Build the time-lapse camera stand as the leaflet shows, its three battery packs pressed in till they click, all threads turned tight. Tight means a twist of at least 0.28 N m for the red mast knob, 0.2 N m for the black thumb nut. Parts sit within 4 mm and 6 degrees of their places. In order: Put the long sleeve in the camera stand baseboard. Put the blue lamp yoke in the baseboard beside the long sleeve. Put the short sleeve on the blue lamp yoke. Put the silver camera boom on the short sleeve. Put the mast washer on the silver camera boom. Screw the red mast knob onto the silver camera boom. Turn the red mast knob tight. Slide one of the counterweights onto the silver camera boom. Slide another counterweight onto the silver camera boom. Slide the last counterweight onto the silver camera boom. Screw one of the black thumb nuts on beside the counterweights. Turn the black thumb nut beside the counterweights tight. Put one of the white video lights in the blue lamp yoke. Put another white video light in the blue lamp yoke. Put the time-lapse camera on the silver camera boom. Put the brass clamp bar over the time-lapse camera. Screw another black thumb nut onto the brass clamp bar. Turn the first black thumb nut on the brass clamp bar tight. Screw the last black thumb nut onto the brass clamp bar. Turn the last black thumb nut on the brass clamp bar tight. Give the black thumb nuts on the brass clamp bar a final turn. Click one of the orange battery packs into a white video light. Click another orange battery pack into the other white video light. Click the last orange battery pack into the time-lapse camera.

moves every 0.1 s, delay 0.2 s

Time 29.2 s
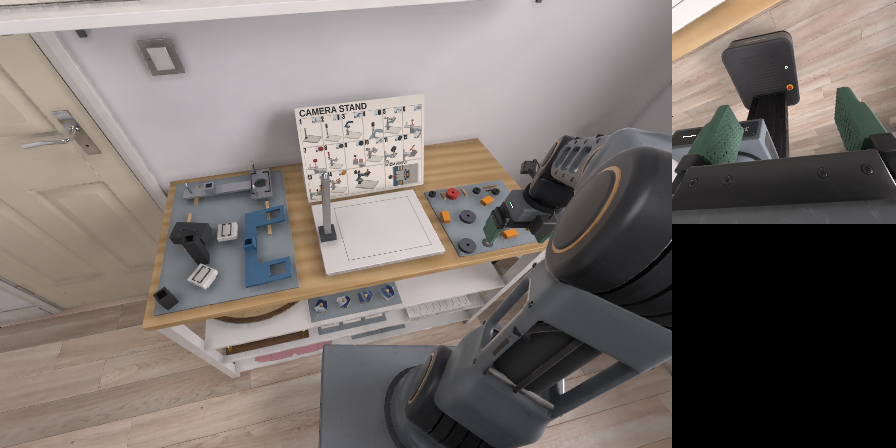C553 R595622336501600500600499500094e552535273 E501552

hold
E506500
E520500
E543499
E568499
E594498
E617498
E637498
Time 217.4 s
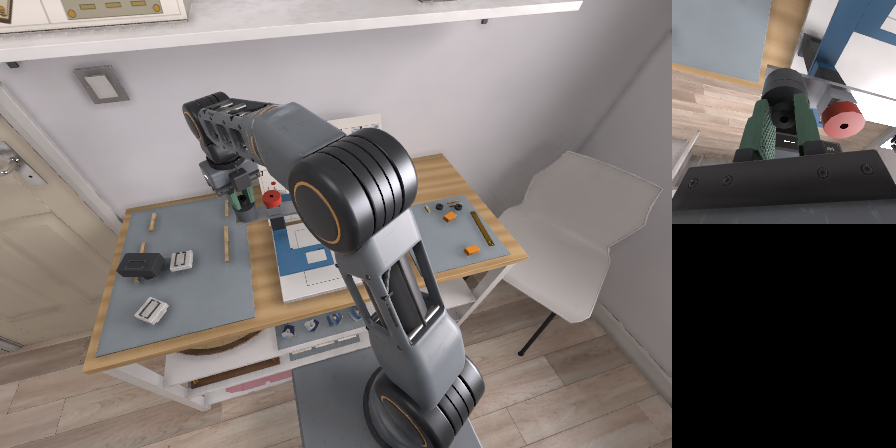C550 R447612360500600500581500558022e504546299 E485550

R501500499500555499500
R501500499500555499500
R501500499500555499500
R501500500500556499500
R500500500500556499500
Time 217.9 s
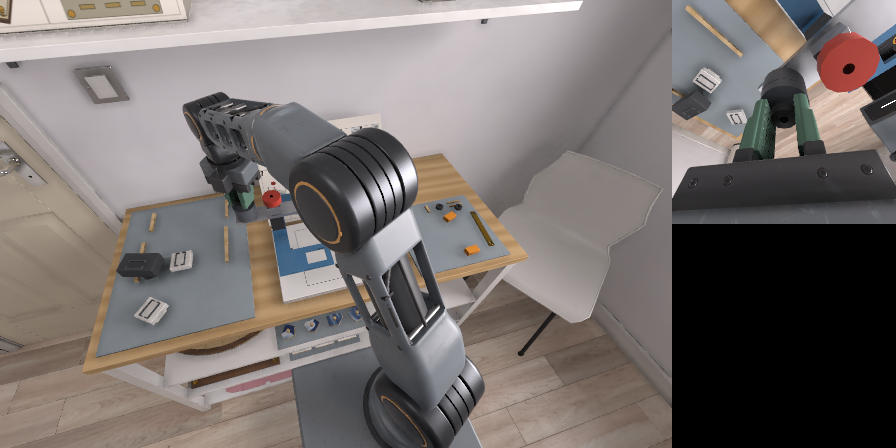C550 R447612360500600500592500460022e504546299 E485550

R500500500500555499500
R500500500500555499500
R500500500500555499500
R500500500500555499500
R500500500500555500500
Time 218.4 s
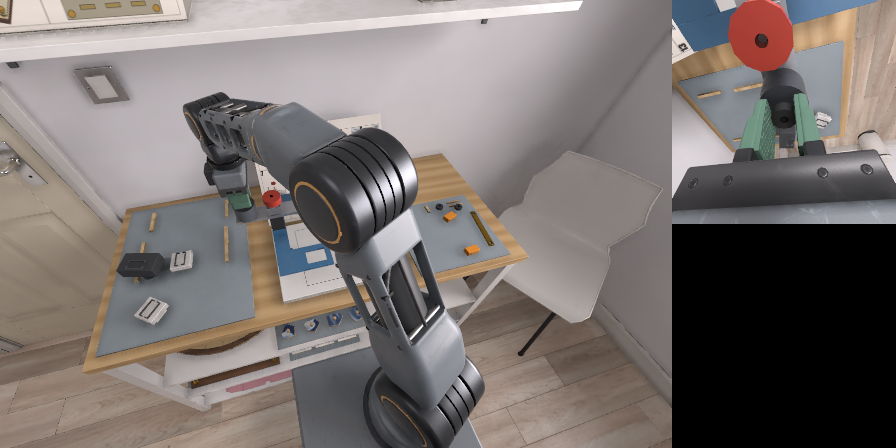C550 R447612360500600500512500401022e504546299 E485550

R500500500500542500500
R500500500500521499500
hold
hold
hold
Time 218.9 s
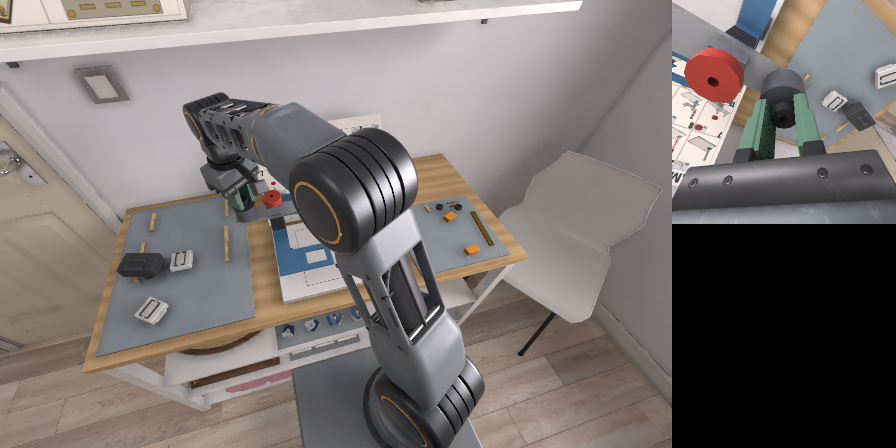C550 R447612360500600500445500416022e504546299 E485550

R500500500500500500514
hold
hold
hold
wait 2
R500500500500487500500
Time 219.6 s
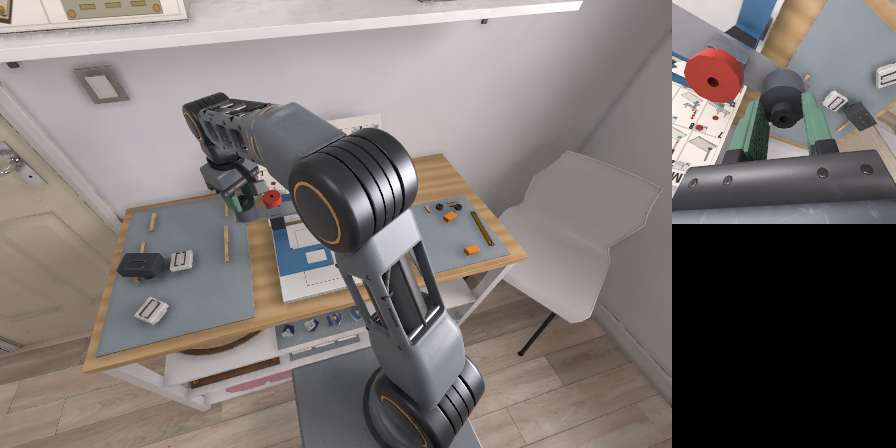C550 R447612360500600500445500416036e504546299 E485550

R500500500500465500500
R500500500500450501500
R500500500499446501500
R501500500500445500500
R500500501500445500500
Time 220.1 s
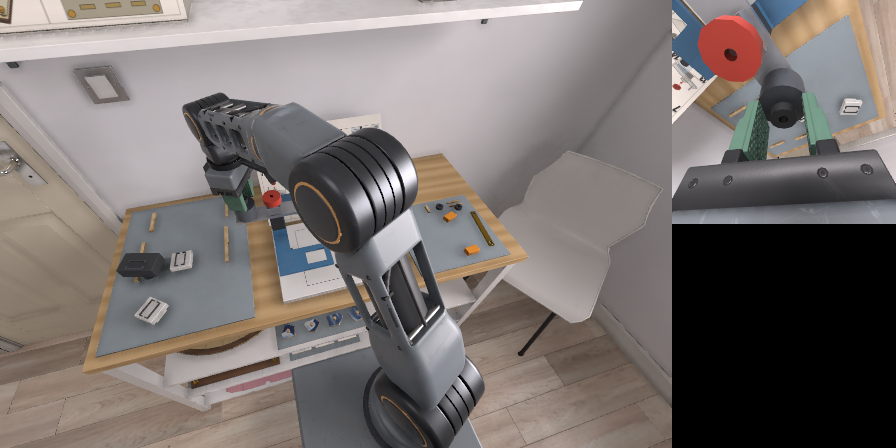C550 R447612360500600500497500400036e504546299 E485550

R500500500500445500500
R500500500500445500500
R500500500499445500500
R500500500499445501500
R500500500500445501500
